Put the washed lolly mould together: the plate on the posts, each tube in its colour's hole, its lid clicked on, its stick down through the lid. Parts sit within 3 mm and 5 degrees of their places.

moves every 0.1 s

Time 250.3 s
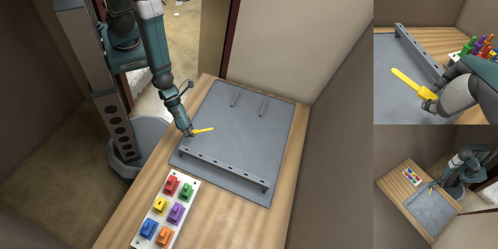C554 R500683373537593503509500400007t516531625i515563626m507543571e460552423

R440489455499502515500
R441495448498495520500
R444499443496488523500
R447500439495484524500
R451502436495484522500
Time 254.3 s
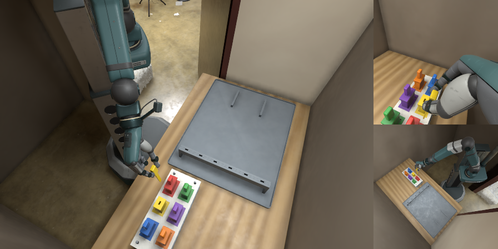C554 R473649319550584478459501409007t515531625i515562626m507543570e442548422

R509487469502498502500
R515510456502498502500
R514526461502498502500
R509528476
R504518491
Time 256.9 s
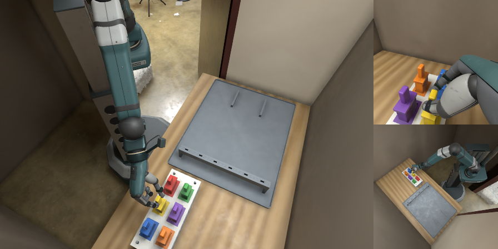C554 R475672303554580472454500411007t515531625i515562626m507543570e446566402

R500509501t500501500i500499500
R500503501t500499500i500501500
Rt500496500i500503500
Rt500494500i500505500
Rt500494500i500507500m500500502
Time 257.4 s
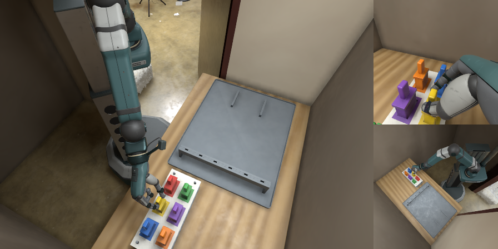C554 R475674303554580472454500411012t515527625i515565626m507543570e446568401

Rt501497500i500504500
hold
Rt500501499i500499499m499500502
hold
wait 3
R500485500500499501500t500493500i499508500
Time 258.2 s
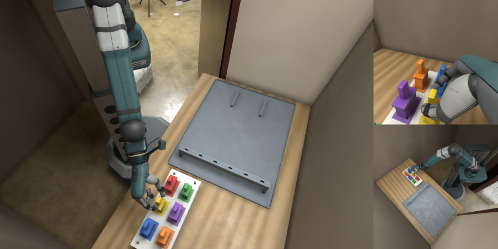C554 R475674303554580472454500411015t515525624i516568625m506543574e446568401

R500468501501498503500t500481500i499519500
R499448505503496506500t500480500i500520500
R499436512504493508500t500486500i500513500
R497433527505491511500
R495444542505489512500
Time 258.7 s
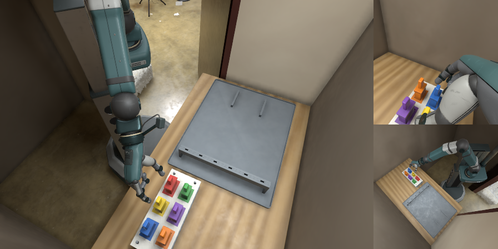C554 R474649309547586481463500407046t515505624i515589625m506543574e443552416

R494472556504488512500
R493501561504488511500
R495519550503491508500
R497523533502494505500
R499516516
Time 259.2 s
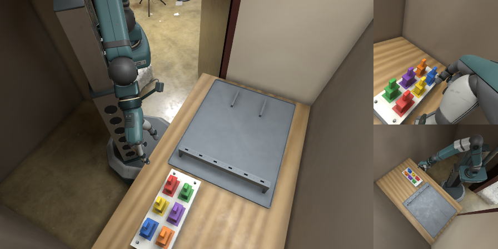C554 R470647335534594492479499402047t515504624i515589625m506543574e440542433

R501507505501499501500
hold
hold
R500500500
hold
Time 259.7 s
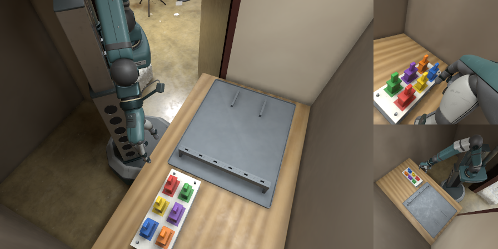C554 R471649336534594493480500402047t515504624i515589625m506543574e441542432

hold
hold
hold
hold
hold
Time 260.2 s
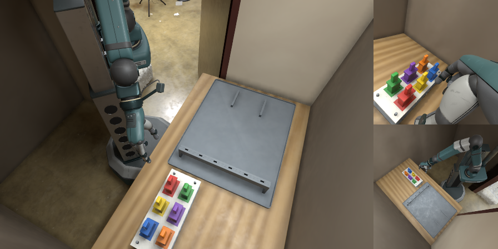C554 R470649336534594493480500402047t515504624i515589625m506543574e441542432

done
